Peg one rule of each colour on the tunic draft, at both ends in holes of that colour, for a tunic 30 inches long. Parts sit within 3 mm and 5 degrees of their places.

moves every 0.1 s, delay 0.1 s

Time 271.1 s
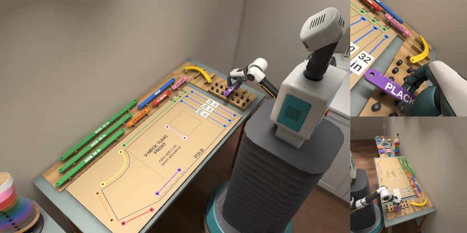C548 R580791569497600503423496564019t516529624i524563626m506563625r490543556l478542551e654773502

B494550501
B494553500
B494556500
B493559500
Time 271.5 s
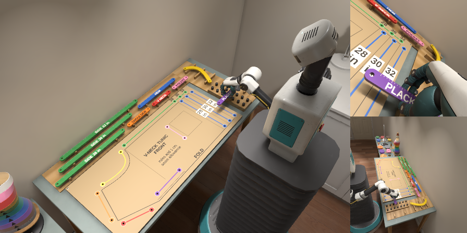C548 R569791551497600503423496563019t516529624i524563626m506563625r490543556l478542551e643773485

B492561500
B492562500
B492564501
B492566501
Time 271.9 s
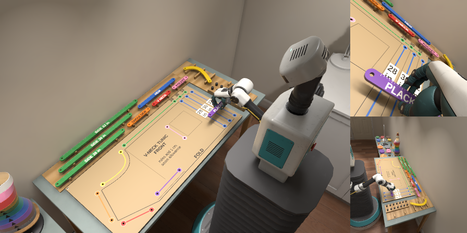C548 R554791528497600503423496563019t516529624i524563626m506563625r490543556l478542551e629773464

B492566500
B493566500
Rt500514496 B493567500
B492567500
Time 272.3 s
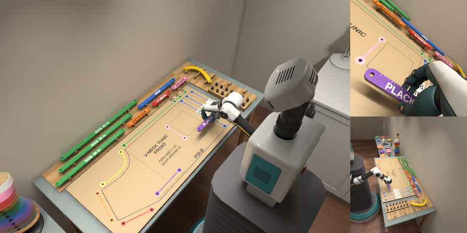C548 R539791504497600503423496563019t516529624i524563626m506563625r490543556l478542551e614773440

B492566500
B492565500
B492564500
B492563501
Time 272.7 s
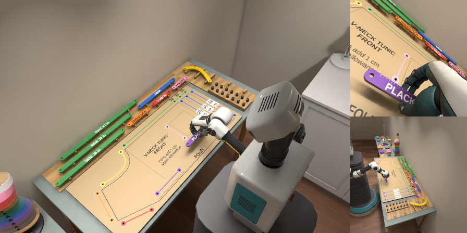C548 R523791481497600503423496563019t515529624i524563626m506563625r490543556l478542551e598773416

B493561501
B493558500
B493555500
B494553500
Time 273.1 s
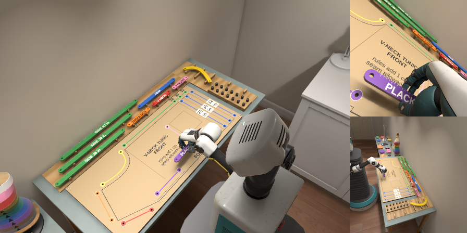C548 R509791459497600503423496563019t515529624i524563626m506563625r490543556l478542551e584773394

B494550500
B494546500
B495542500
B496539500
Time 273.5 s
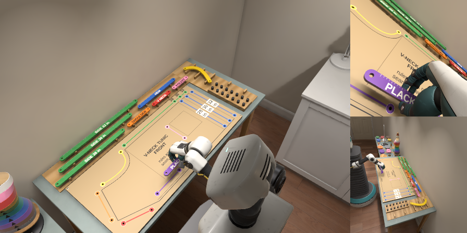C548 R498791441497600503423496563019t515529624i524563626m506563625r490543556l478542551e573773376

B496535500
B496530501
B497525501
B497521500
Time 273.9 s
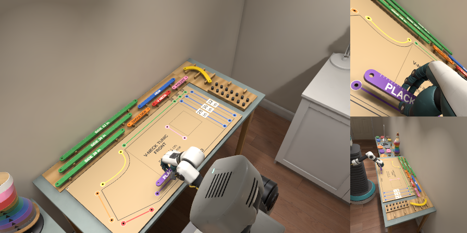C548 R490791429497600503423496563019t515529624i524563626m506563625r490543556l478542551e565773364

B498516500
B499511500
B499507500
hold
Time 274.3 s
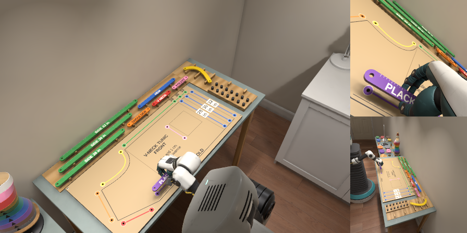C548 R487791424497600503423496563019t515529624i524563626m506563625r490543556l478542551e561772358

hold
hold
hold
hold
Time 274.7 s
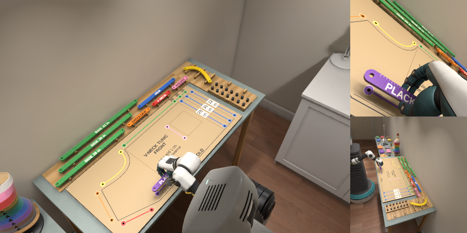C548 R487791424497600503423496563019t515529624i524563626m506563625r490543556l478542551e561773357

R500506501
R502515504500501500500
R504523507
R504525508500501500500
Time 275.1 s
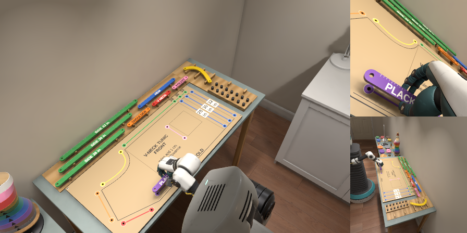C548 R488795425497600502423496564019t515529624i524563626m506563625r490543556l478542551e562772357

R504523506
R502518503500501500500
R500513501
R499509500
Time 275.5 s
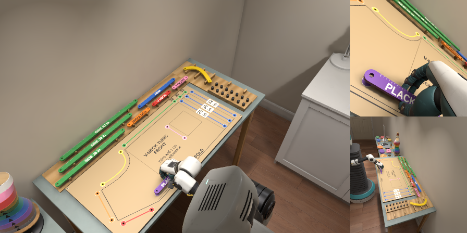C548 R489804427497600502424496564019t515529624i524563626m506563625r490543556l478542551e565772357

R499505499
hold
R500499500
R500499500
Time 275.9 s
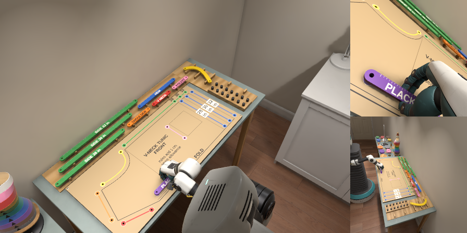C548 R489806427497600502424496565019t515529624i524563626m506563625r490543556l478542551e564772356

hold
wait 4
R499499500
R499500500
R499501500
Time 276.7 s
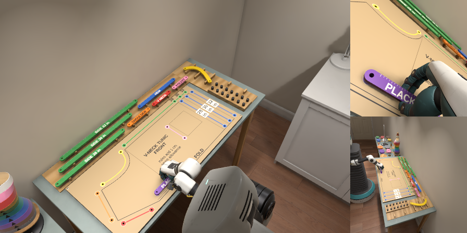C548 R489806428497600502424496565019t515529624i524563626m506563625r490543556l478542551e565772356

R499502500
R499502499
R499501499
R500499499
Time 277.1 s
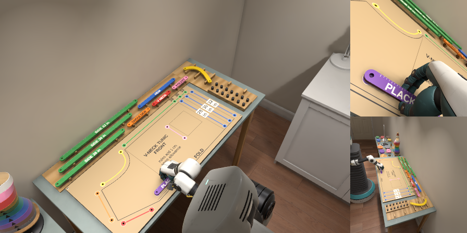C548 R489807428497600502424496565019t515529624i524563626m506563625r490543556l478542551e564772356

hold
hold
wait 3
Rt501508498i499496499m500497499
Rt500501500i500499500m500499500
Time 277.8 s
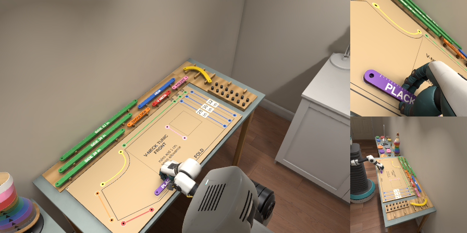C548 R489807428497600502424496565019t515529624i524563626m506563625r490543556l478542551e565772356

Rt500498500i500502500m500502500
Rt500496500i500504500m500504500
Rt500495500i500507500m500505500r500499502l500499501
Rt500495500m500505500r500498504l500498504
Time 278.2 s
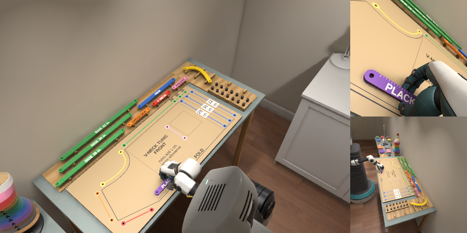C548 R489807428497600502424496565023t515527624i524565626m506566625r490543556l478542551e565772356

Rt500495500i500503500m500502500r501496505l501497504
Rr500498506l501499505
R499494499
R499483499t501498500l501500503
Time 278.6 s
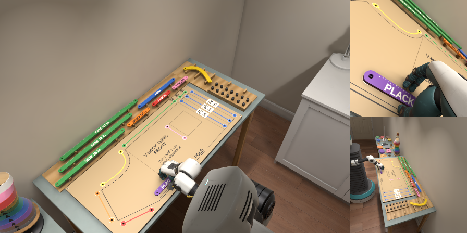C548 R489807428497600502424496565033t515523624i524571626m506570625r490540561l478539555e565772356

R500472501t501501500r500500502l501499502
R501465502t500502500r500500502l500500502
R504467504500497500500r500500502l500500502
R506475507500491500500r500500502
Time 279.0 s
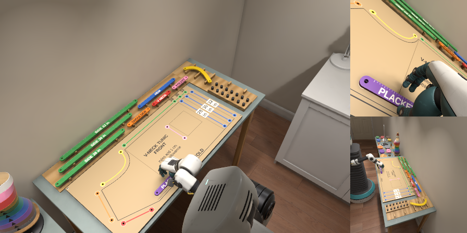C548 R489798428497600503424496565033t515522624i524570626m506570625r490540564l479539558e565771359

R509486509499485499500t500501500
R510492510499482500500
R510495510500480500500
R510497510500480500500
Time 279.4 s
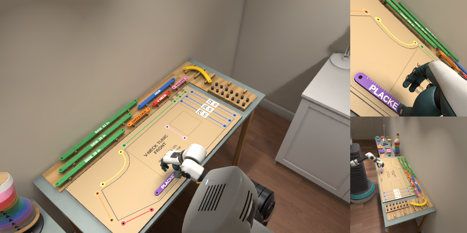C548 R493791432497600502414497551031t515524624i524570626m506570625r490540566l479539560e577764374

R510498510500479500500
R510499510500480500500
R510499510500480500500
R509499510499481500500
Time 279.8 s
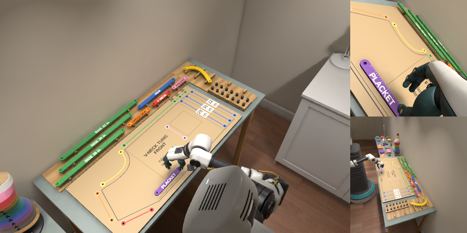C548 R497791436497600501403497524031t515524624i524570626m506570625r490540566l479539560e589751388

R508498509499483501500
R505498506500488501500
R503499503500493500500
R501499500500497500500
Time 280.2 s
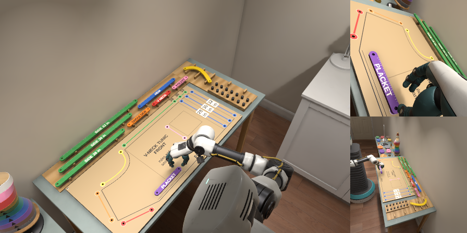C548 R501791440496600500400496502031t515524624i524570626m506570625r490540566l479539560e592742396

hold
hold
hold
hold
B500497500
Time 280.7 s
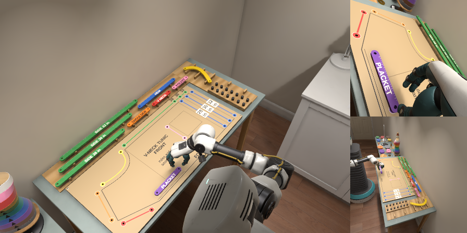C548 R501791440496600500400496499031t515524624i524570626m506570625r490540566l479539560e592741397

B500494501
B499491501
B499488502
B499485502
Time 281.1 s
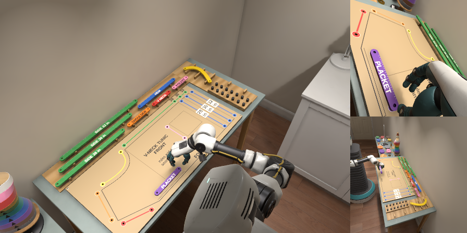C548 R502791441496600500400496499031t515524624i524570626m506570625r490540566l479539560e593741398

B498481503
B498479503
B498476503
B498473503
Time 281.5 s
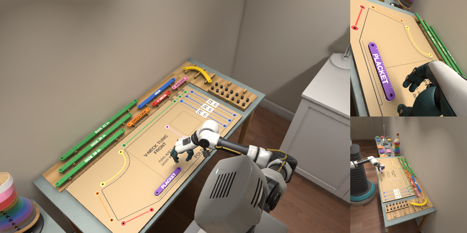C548 R506791447496600500400496498031t515524624i524570626m506570625r490540566l479539560e598741404

B497470504
B497468504
B497465504
B497463505
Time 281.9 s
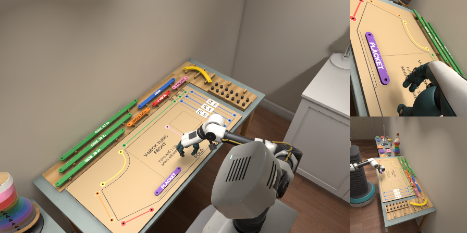C548 R514791455496600500400496497031t515524624i524570626m506570625r490540566l479539560e606741414

B497461506
B497459506
B497457505
B497455506
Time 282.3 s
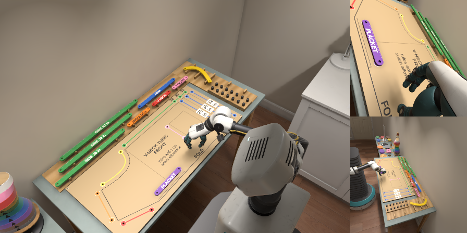C548 R523791467496600500400496495031t515524624i524570626m506570625r490540566l479539560e615741427

B496454506
B496452506
B496450506
B496450507
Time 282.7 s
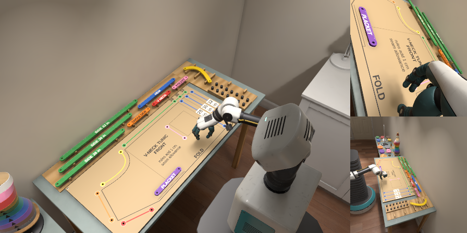C548 R533791481496600500400496494031t515524624i524570626m506570625r490540566l479539560e627741443

B496450507
B496450507
B496449507
B496448507
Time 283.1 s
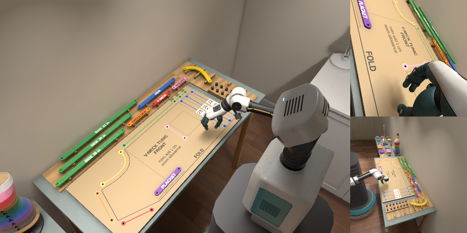C548 R545791497496600499400496492031t515524624i524570626m506570625r490540566l479539560e639741461

B496448506
B496449506
B496450507
B496449507
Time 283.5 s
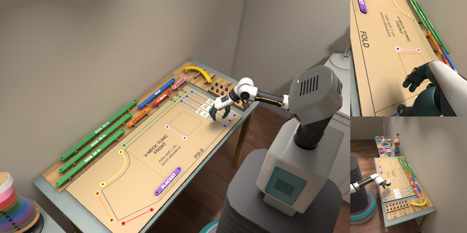C548 R557791514496600499401496490031t515524624i524570626m506570625r490540566l479539560e651741479

B496451507
B496452506
B497453506
B497455506
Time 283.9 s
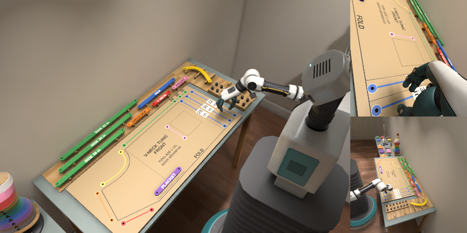C548 R567791529496600499401496488031t515524624i524570626m506570625r490540566l479539560e662741497

B497456506
B496457506
B496459505
B497462505
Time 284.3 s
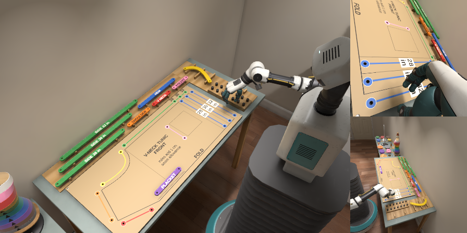C548 R576791544496600499401496486031t515524624i524570626m506570625r490540566l479539560e672741513

B497464504
B497466504
B498469504
B498472504
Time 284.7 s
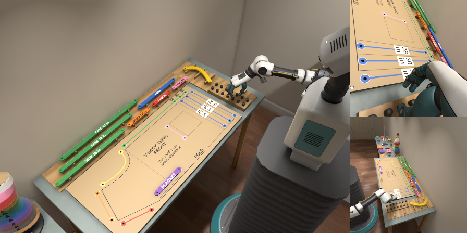C548 R584791556496600499401496485031t515524624i524570626m506570625r490540566l479539560e680741526

B498475504
B498478503
B499480503
B499483502
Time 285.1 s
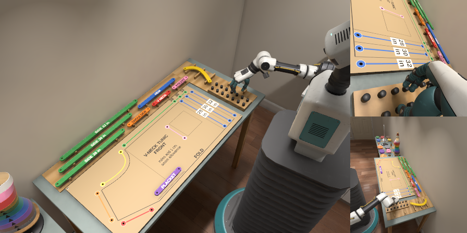C548 R589791564496600499401496484031t515524624i524570626m506570625r490540566l479539560e685741535

B499486502
B499490501
B499493501
B499496500
